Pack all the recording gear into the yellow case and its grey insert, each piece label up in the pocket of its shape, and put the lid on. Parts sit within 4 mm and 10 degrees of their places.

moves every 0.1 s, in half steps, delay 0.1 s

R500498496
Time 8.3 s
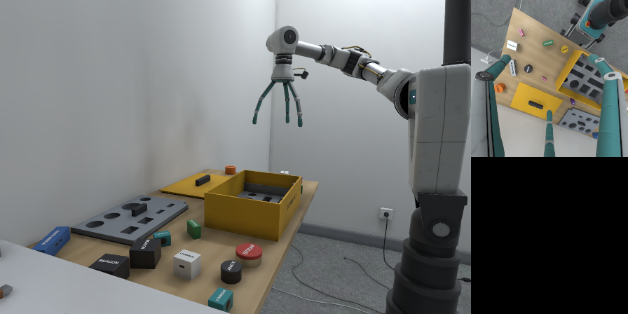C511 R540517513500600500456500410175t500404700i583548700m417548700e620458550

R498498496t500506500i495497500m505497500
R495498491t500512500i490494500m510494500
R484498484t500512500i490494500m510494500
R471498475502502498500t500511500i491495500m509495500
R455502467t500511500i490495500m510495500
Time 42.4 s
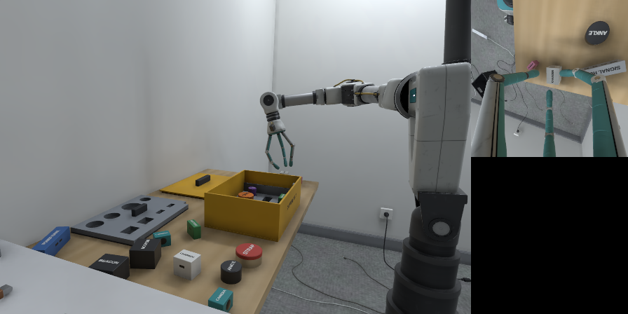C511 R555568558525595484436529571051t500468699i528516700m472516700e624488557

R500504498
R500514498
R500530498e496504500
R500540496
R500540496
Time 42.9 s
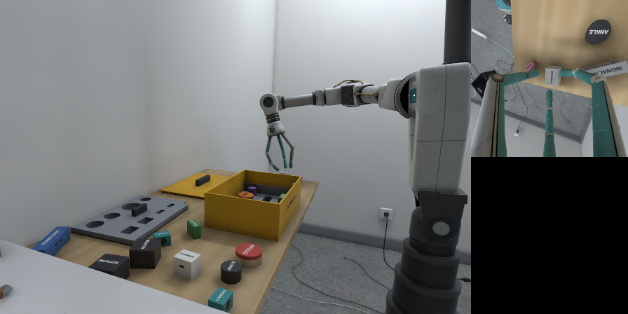C511 R554570558525595484436529571051t500468699i528516700m472516700e624488557

R502534496
R502522498
Rt500503500i497498500m503498500
R500502498t500505500i495497500m505497500
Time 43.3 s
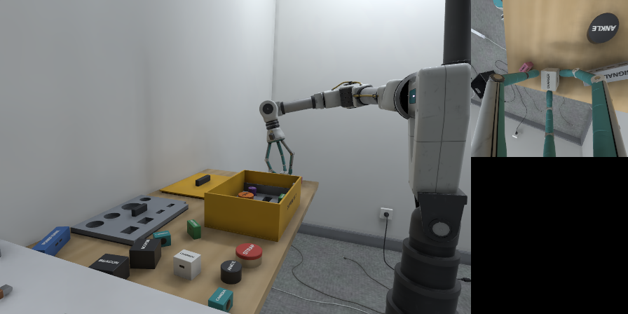C511 R555577558526595484436529571051t500468699i528516700m472516700e623490557

Rt500505500m505497500
Rt500505500i495497500m505497500
Rt500501500i495497500m505497500
Rt500503499i496497498m504498498
Rt500507498i491495497m509495497
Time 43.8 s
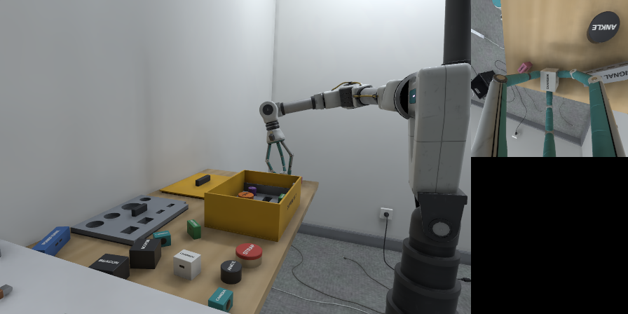C511 R554578558525595484436529571041t500473700i523513700m477513700e623490557

Rt500508498i491495497m509495497
hold
R502490496
R501478494
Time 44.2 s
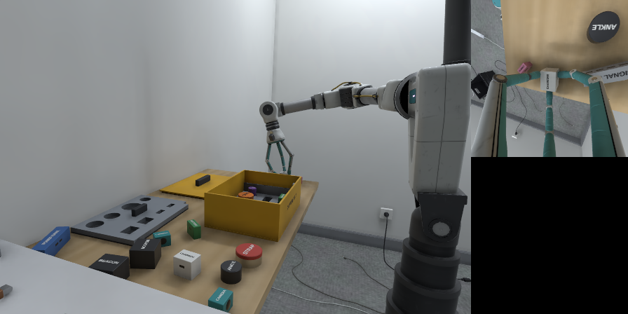C511 R554578558525595484436529571039t500474699i522513700m478513699e623490557

R498448486
R493418469
R485388436
R476374405
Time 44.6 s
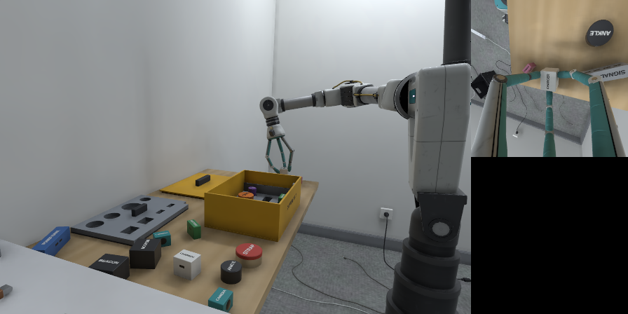C511 R554571556525595484436529571038t500474699i522513700m478513699e624488557

R467384378500502498500e467460492
R465408363e457462489
R464444355500504498500e449476488
R464470353i492493498e441482485
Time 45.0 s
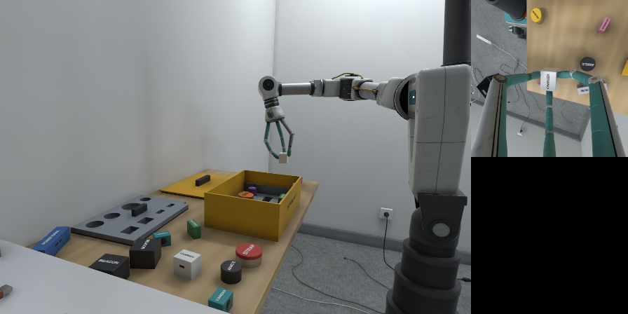C511 R549551538525595484437528572038t500474699i522513700m478513699e619481556

R466490353498504500500e439492485
R464498355498504500500e430490480
R464500355498506500500
R464496355498506500500
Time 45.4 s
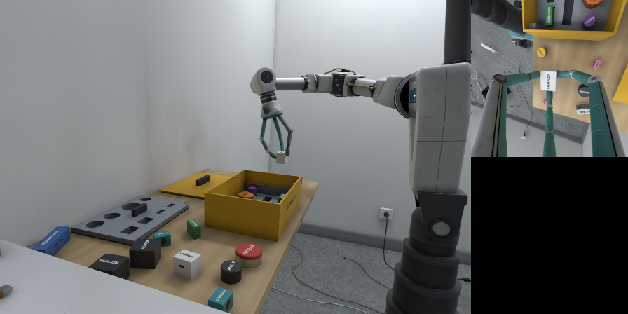C511 R542548512525595484438529573038t500474699i522512700m478512699e608478553

R464496353498506502500
R464498353500506502500e414494460
R464500355e409492452
R464498355500506500500e409490446
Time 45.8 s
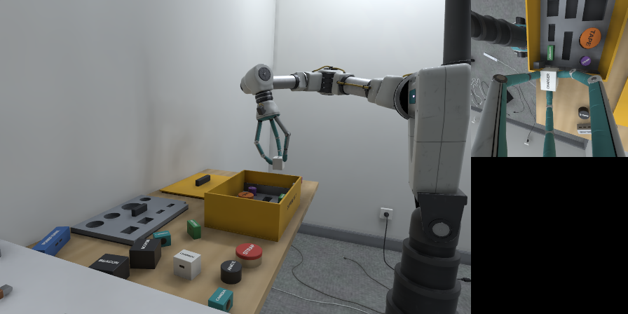C511 R535548487525595483441529575038t500474699i522512700m478512699e592476547

R464498355e412488440
R464498353498504500500i491494497
R464498355
R466498355498502502500
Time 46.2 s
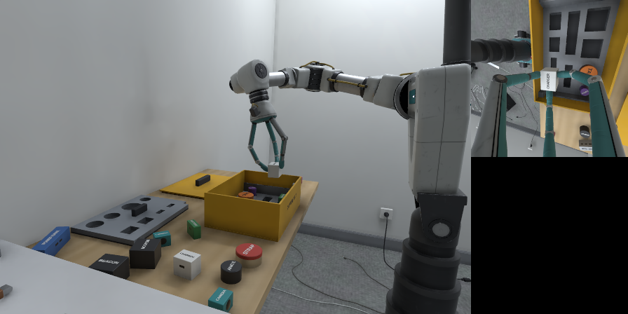C511 R529548462525595483443529577038t500474699i522512700m478512699e575474535

R468498366e422500419
R471498378e434496422
R478500405500502502500
R483504432
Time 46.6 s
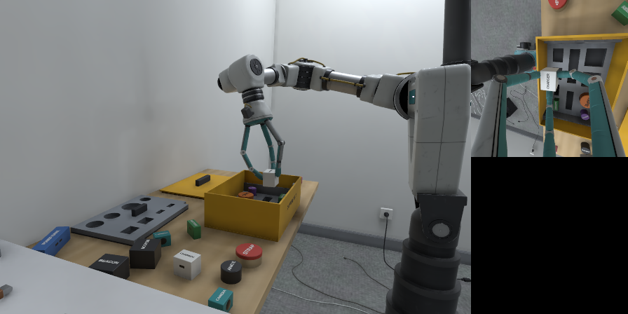C511 R523548438524595482443529577038t500474699i522512700m478512699e560473520

R492508461
R496510481
R501510494
R502510498
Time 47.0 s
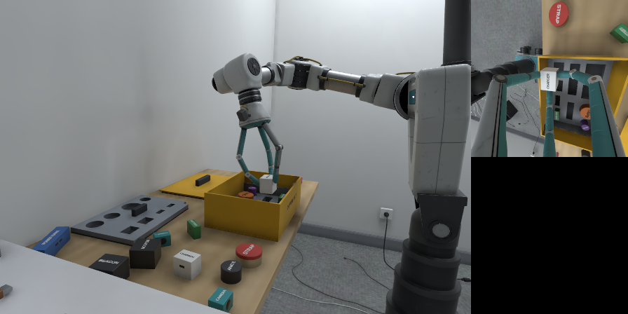C511 R520550429524595482444529578038t500474699i522512700m478512699e555474514

R502506498
hold
hold
hold
